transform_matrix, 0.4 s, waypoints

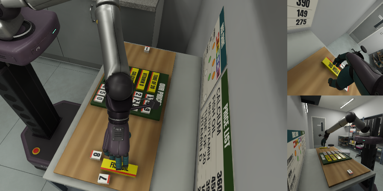R 569 -298 67, 0 1 -100, 21 -98 -1, 47, tips 15 16 124, 24 78 125, 6 78 125, -10 40 66, -21 39 60. Base. Camera 642 -515 682, -8 61 -79, 97 22 7
matrix: 0.977 0.212 0.003 0.569 0.212 -0.977 0.006 -0.298 0.004 -0.006 -1.000 0.067; gripper: 0.047; thumb: 0.015 0.016 0.124; index: 0.024 0.078 0.125; middle: 0.006 0.078 0.125; ring: -0.010 0.040 0.066; little: -0.021 0.039 0.060
base: 0.000 0.000 0.000

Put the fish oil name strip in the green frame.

matrix: 1.000 0.028 0.001 0.564 0.028 -1.000 0.002 -0.331 0.001 -0.002 -1.000 0.055; little: -0.021 0.040 0.059
